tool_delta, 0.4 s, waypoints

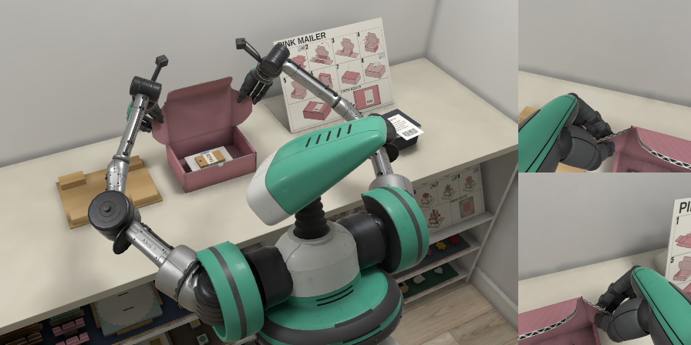R -37 908 1365, -51 85 -10, 15 21 97, 0, tips 15 38 124, 21 52 125, 4 52 125, -13 52 122, -27 49 110. L -270 910 1252, 39 86 33, 86 -20 -48, 0, tips 14 -37 124, 20 -50 125, 4 -52 126, -13 -55 121, -27 -49 109. Base. Camera 1890, 1 66 75, 100 -2 0

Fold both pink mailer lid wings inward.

R497482505491511530500t502513495i500495498m500496498r501496498l500500500 L497517505508511469500t504486495i500506498m500505497r500502499l500500500
